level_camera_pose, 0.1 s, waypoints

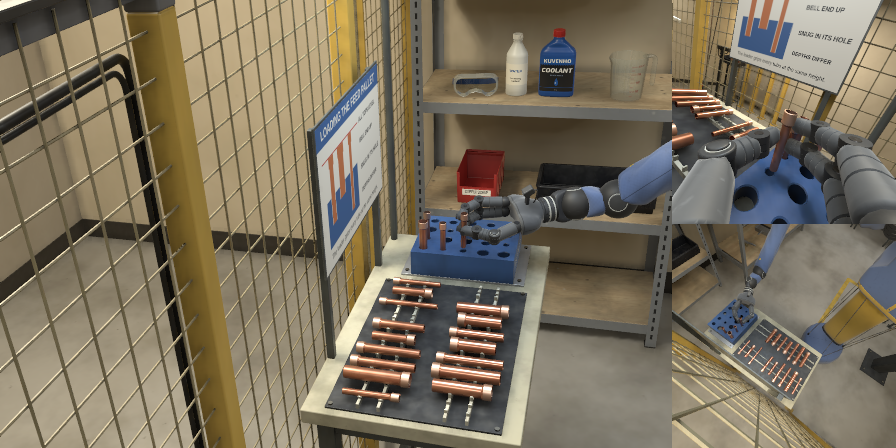R 245 848 1598, -98 7 -16, -17 -26 95, 8, tips 0 -16 176, 15 19 177, -15 11 178. Base. Camera 976, -3 46 89, 100 7 0
R561712649402507484483474595008t500500500i500500500m500500500 B500500500

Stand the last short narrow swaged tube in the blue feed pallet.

R561714649402508483482479596000t500516493i500489497m500485493
